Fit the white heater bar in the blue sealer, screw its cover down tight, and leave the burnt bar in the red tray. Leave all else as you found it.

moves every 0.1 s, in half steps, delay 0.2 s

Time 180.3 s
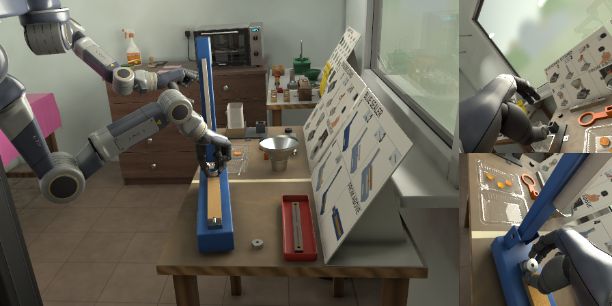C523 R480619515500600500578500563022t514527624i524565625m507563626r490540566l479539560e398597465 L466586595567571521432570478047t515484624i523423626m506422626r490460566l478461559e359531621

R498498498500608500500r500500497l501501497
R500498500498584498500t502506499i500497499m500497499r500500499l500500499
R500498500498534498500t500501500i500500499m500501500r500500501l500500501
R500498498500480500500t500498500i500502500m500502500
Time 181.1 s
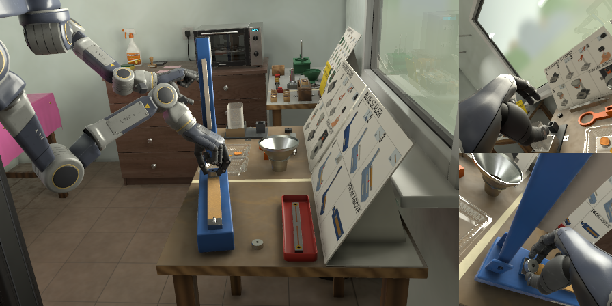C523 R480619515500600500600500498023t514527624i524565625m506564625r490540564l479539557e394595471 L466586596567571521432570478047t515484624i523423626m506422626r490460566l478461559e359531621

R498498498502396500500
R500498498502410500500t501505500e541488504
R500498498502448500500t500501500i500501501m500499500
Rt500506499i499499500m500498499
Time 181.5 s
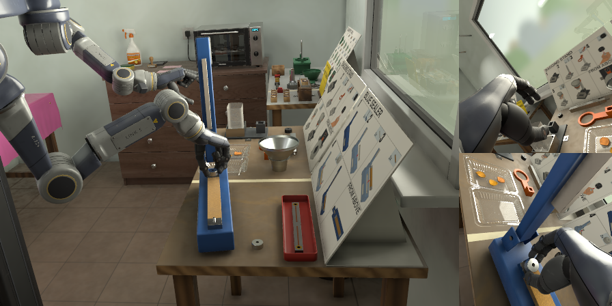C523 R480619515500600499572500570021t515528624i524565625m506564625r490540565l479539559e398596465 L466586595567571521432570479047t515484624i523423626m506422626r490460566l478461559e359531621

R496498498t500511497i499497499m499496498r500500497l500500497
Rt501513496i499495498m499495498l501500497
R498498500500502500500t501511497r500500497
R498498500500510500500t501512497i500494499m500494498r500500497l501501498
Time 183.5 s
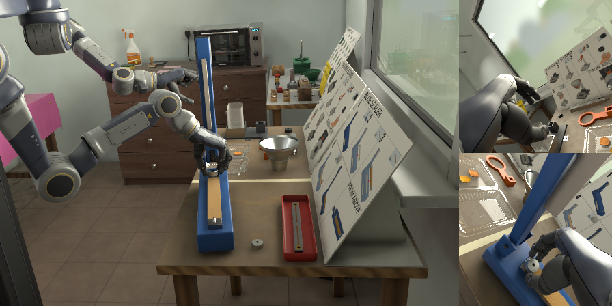C523 R480619515500600500588500548025t513527624i524567625m506566625r490540560l478540554e395597466 L466585595567571521432570479047t515484624i523423626m506422626r490460566l478461559e359531621

R498498498502490500500t500505499i500499500m500498499
R498500498500542500500t500510497i500497499m500495498r500500498l500500498
R498500496500582500500t500512497m500494498r500500497l501500497e460508506
R498500498500600500500t501510498
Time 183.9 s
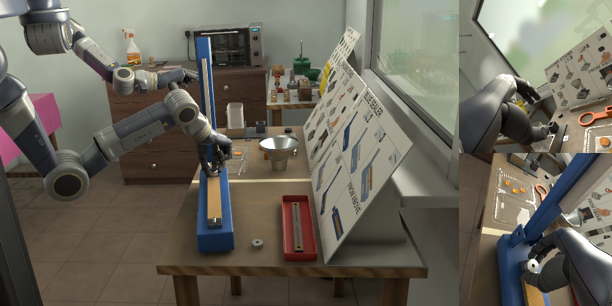C523 R480619516500600500557500582021t516528625i524563626m506564626r490540566l479539560e401596465 L467586595567571521432570479047t515484624i523423626m506422626r490460566l478461559e359531621

R498500498500604500500t502510498i499496499r500500497l501500497
R500498498498606498500t502511497m500493497r500500497
R500498498498606498500t503512496i499495498
R500498498500574498500t501506499i500498499m500497499r499500500
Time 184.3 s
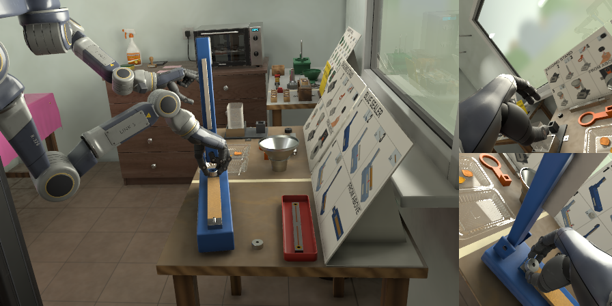C523 R480619515499600501597501524019t514530625i524563625m506564626r490540563l479539557e394596468 L466585595567571521432570478047t515484624i523423626m506422626r490460566l478461559e359531621

R498498498500524498500t499500500i500501500m500501500r500500502l500500501
R498498498498468500500t500499500i500502500m500502500
R498498498498422502500t500497500i500503500m500503500
R500498496500400500500t500496500i500504500m500504500
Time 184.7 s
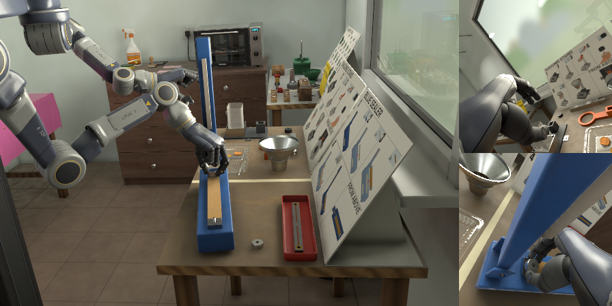C523 R480619516500600500596500473020t514529625i524564625m507564626r490540562l479539555e395593475 L466586596567571521432570478047t515484624i523423626m506422626r490460566l478461559e359531621

R500498496502396500500
R498500498502396500500t501507500i500496501m500494500r500500503l500500503
R498500498502396500500t501507500i500496500m500494500e534492497
R500498498502420500500t501507500i500494500m500494500
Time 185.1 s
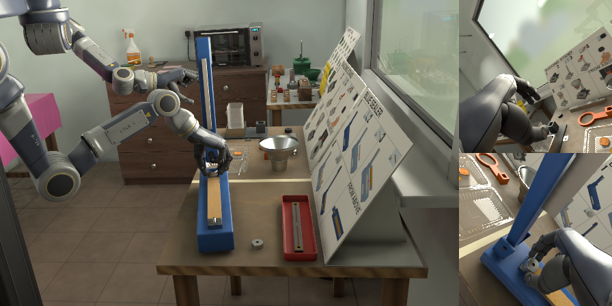C523 R480619515500600499591501541028t514525625i524568625m507568626r491540563l479539556e395597467 L466585595567571521432570479047t515484624i523423626m506422626r490460566l478461559e359531621

R500496498502470500500t500501499i499493499m500499499
R498498498502522500500t500507498i499497499m500497498
R496498498500568500500t500513496i499496498m500495497r500500498l500501498
R498498498500594500500i499497499r500500497l501500497
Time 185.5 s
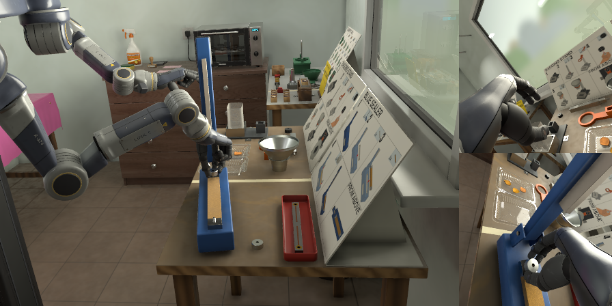C523 R480619515500600500557500582020t516529625i524564626m507564626r491540566l479539559e401595466 L467586595567571521432570479047t515484624i523423626m506422626r490460566l478461559e359531621

R500498498500602500500t502513497i499495499m499493498
R500498498500604500500t502514496i499494498r500500497l501500498
R500498498500606498500t502515496i499493498m499492497r500500497l500500498
R500498498498592498500t501510498i499496499m500495499r500500499
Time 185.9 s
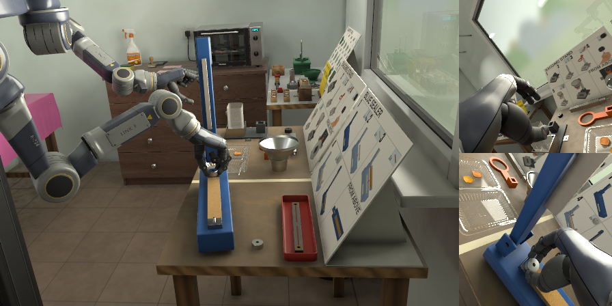C523 R480619515499600500595501532019t514530624i524563626m507564625r491540563l479539557e394596467 L466585595567571521432570478047t515484624i523423626m506422626r490460566l478461559e359531621

Rt500502499i500499500m500499499r500500501l500500501
R500496496500490500500t500499500i500502500m500502500
R498498496500438500500t500498500i500503500m500503500
R498498496500406500500t500497500i500504500m500504500r500500501
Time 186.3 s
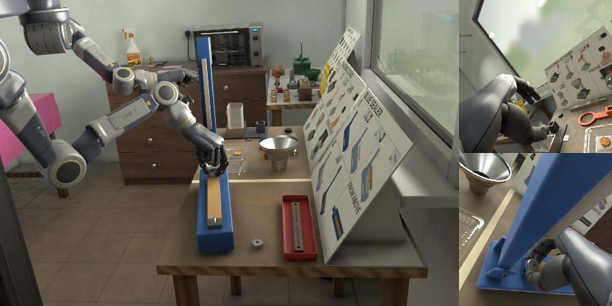C523 R480619516500600500596500472019t514530625i524563626m506564626r491540561l479539555e395593476 L466586596567571521432570478047t515484624i523423626m506422626r490460566l478461559e359531621

R498498498502396500500t500497500i500504500m500504500e501516464
R498498500502394500500t500507500i500494500m500494500r499500503l500500503
R498498500502394500500t500507500i500494500m500495500
R500498498502404500500t500507500m500494500
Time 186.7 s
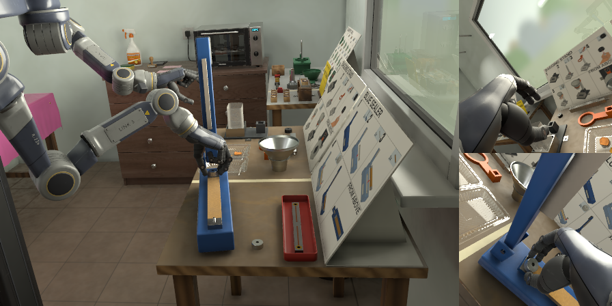C523 R480619515499600500595501532026t515526625i524567626m506568626r491540563l479539557e394596468 L466585595567571521432570479047t515484624i523423626m506422626r490460566l478461559e359531621

R500498498502440500500t500505498i499498499m500498499
Rt500510497i499496498m500497498r500500499l500500499
R498498498502496500500t500515495i498494498m500495497r500500497l500500497
Rt500516495i499493498l501500497
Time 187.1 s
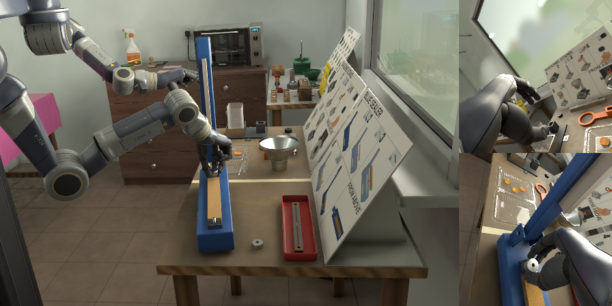C523 R480619515500600499555501583020t515529626i524564626m506564626r490540566l479539559e401595466 L467586595567571521432570478047t515484624i523423626m506422626r490460566l478461559e359531621

Rm500494498r500500497
Rr500500497l501501498
R498496500500508500500t500514496l500500498
R498496500500522500500
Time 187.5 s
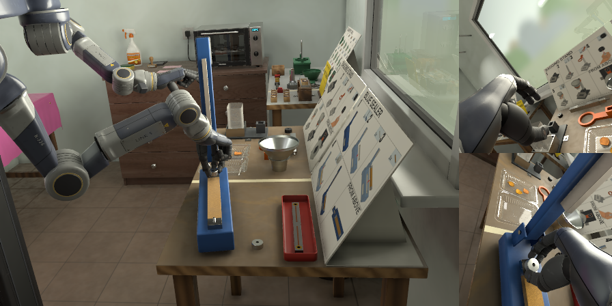C523 R480619515500600500554500584018t515531625i524564625m506564625r490540563l479539557e402595466 L466586595567571521432570478047t515484624i523423626m506422626r490460566l478461559e359531621

R498498500500554500500r500501497l500500498
R498498498500586500500
R498498498500600498500e467500517
R500498498500604498500t503514496r500501498l500501498
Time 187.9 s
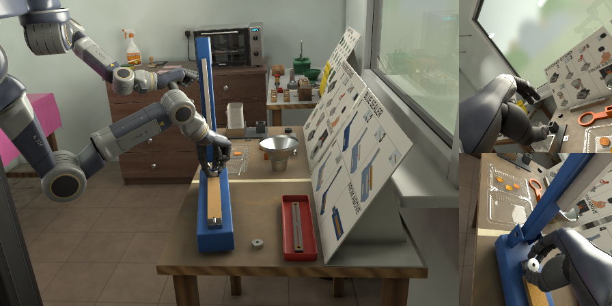C523 R480619515499600500565501576018t514530625i524563625m506564625r490540561l479539555e398596466 L467586595567571521432570479047t515484624i523423626m506422626r490460566l478461559e359531621

R500498498500606500500
R500498498498604500500t503512497i499495499m500495498
R500496498498566498500t501505499i499498499m500498499l500500501
R500496498498512498500t499500500i500501500m500501500r500499501
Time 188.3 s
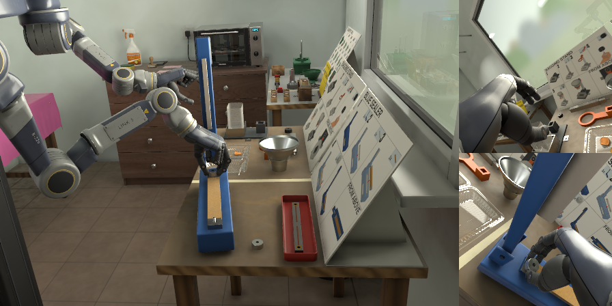C523 R480620516499600501600501500018t514530625i524563625m506564626r490541557l478541552e394595471 L466586596567571521432570478047t515484624i523423626m506422626r490460566l478461559e359531621

R500498496500458500500t500498500i500502500m500502500
R498498496500416500500t500498500i500503500m500503500l500499501
R498500496500398500500t500497499i500505500m500504500
R498500496500396500500t501503499i500499500m500498500r500500505l501499504
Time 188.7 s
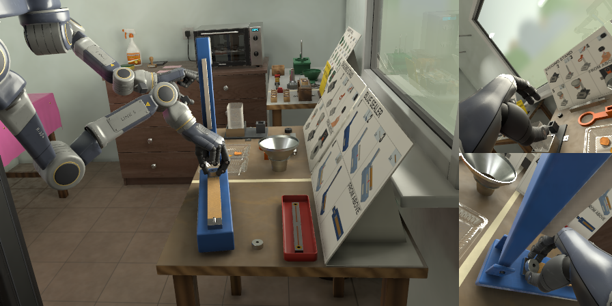C523 R480619516500600500599500487021t514528625i524564625m506565626r490541558l478541553e394594474 L466586596567571521432570478047t515484624i523423626m506422626r490460566l478461559e359531621

R498500496500396500500t501503500i500495500m500494500r500500508l501499506
R498500498500396500500t501501500i499495500m500494500e538492500
R500498498502428500500i499494500m500499500
R498498498504478500500t500505499i499498500m500498499
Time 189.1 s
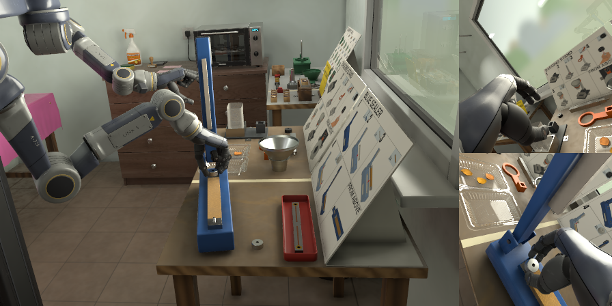C523 R480619515500600499580501561022t514528624i524565626m506565626r490540562l479539556e397597466 L466586595567571521432570479047t515484624i523423626m506422626r490460566l478461559e359531621

R496498496502532500500t500512497i499497499m500497498r500500498l500501498
R496500496500576502500t501514496i499497498m500495497r500500497l501500497
R498500498500596500500t501510497m500496498l501501497
R500498498500602500500t502511498i499494498m500493498r500500497l501501498
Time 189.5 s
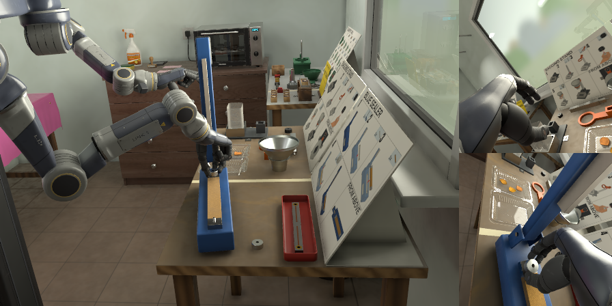C523 R480619515500600500566500575020t514529624i524563626m506563626r490540566l479539559e399596466 L467586596567571521432570478047t515484624i523423626m506422626r490460566l478461559e359531621

R500498498500604500500t502512497i499492498m500492498r500500497l500500498
R500498498498608500500t502513497l500500498
R498498498498584498500t501507498i500496499m500496498r500500499l500500499
R498498498498532498500t500501500i500501500m500500499r500500501l500500501
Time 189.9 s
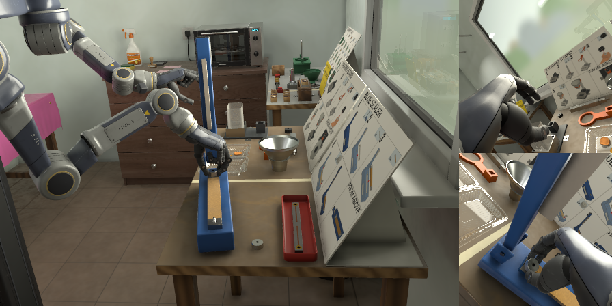C523 R480619515499600501600501508018t514530624i524563625m506563625r490540562l479540555e394596470 L466586596567571521432570478047t515484624i523423626m506422626r490460566l478461559e359531621

R498498498500478500500t500499500i500502500m500502500r500500502
R498498496500430502500t500498500i499504500m500503500
R498498496500402500500t500497500i500504500m500504500e492518459
R498500498500396500500
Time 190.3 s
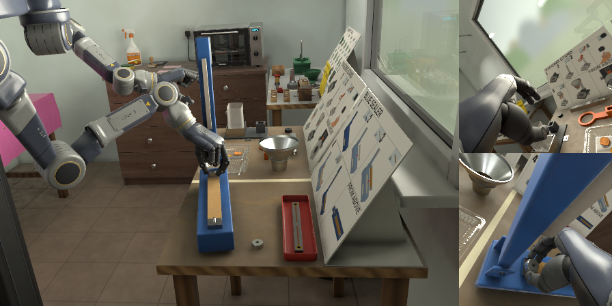C523 R480619516500600500598500481021t514528625i524564626m506564625r490540562l479540555e395594474 L467586596567571521432570478047t515484624i523423626m506422626r490460566l478461559e359531621

R498500500502396500500t501506500i500494500m500495500r500500504l500499504
R500498500502396500500i500494500m500495500
R500498498502412500500i500494500m500495500
Rt500503499i500498499m500499499
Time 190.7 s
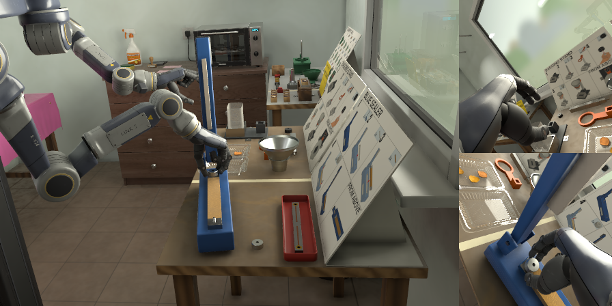C523 R480619515499600499589501546027t514526625i524568626m506568625r490540562l479540556e395596467 L466585595567571521432570479047t515484624i523423626m506422626r490460566l478461559e359531621

R498498498502510500500t500509498i499497499m500497499r500500499l500501499
R498498498500560500500t500514496i499495498m500495498r500500497l501500497
R498498498500592500500t500515495i499494498m500494498l501501497
R498498498500602500500t501515495i499492498m500493497r500500497
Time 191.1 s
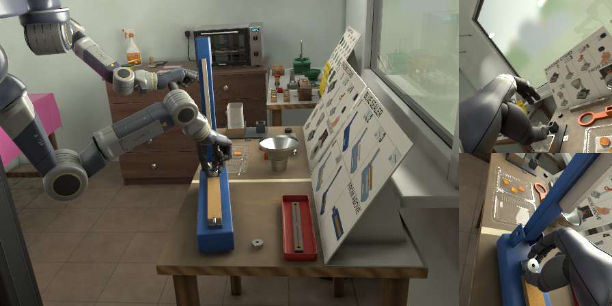C523 R480619515500600500559500581020t516528625i524563626m506564625r490540566l478539560e400596466 L467586595567571521432570479047t515484624i523423626m506422626r490460566l478461559e359531621

R500498498500604498500r500500497l501500497
R500498498500606498500t502514496m499492497l500500498e495480553
R500498498500598500500t501511497i499495498m499494498
R500496498500554498500t500504499i499499499m500498499r500500501l500500501
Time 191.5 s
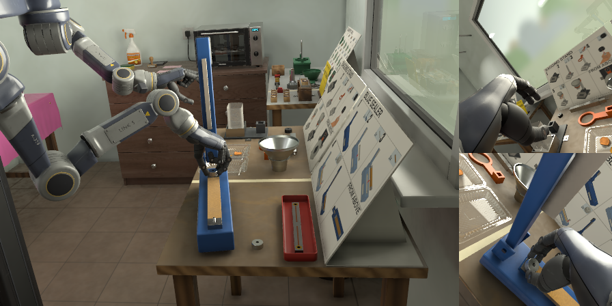C523 R480620515499600500597501526018t514531624i524563626m507564625r490540563l479540557e394596469 L466586595567571521432570478047t515484624i523423626m506422626r490460566l478461559e359531621

R500496496500500498500t500499500i500501500m501501500
R498498496500448500500t501499500i500503500m501503500
R498498496500410502500t500498500i500504500m500504500l500500501
R498500496500396502500t500497500i500504500m500504500
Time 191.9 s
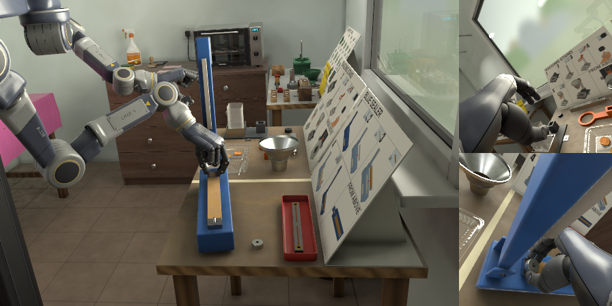C523 R480619516500600500597500476020t514529624i524563625m507564625r491540562l479539556e394593476 L467586596567571521432570478047t515484624i523423626m506422626r490460566l478461559e359531621

R498498498500394500500t501501500i499496500m499496500r499500504l500500504
R498498500502396498500
R500498500502398500500t501502500
R498498498502430500500t500503499i500498499m500499499
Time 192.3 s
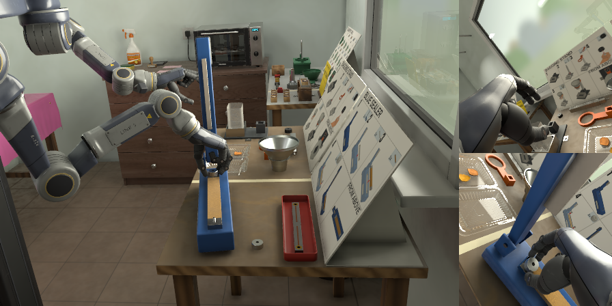C523 R480620515499600499592501538026t514527625i524567625m507568625r491540562l479539556e395597467 L466585595567571521432570479047t515484624i523423626m506422626r490460566l478461559e359531621

R498498498504472500500t500508498i500497499m500498499r500500499l500500499
Rt500512497i499495498m500496498r500500497l500500497
Rl501500497
Rt500509498r500500497
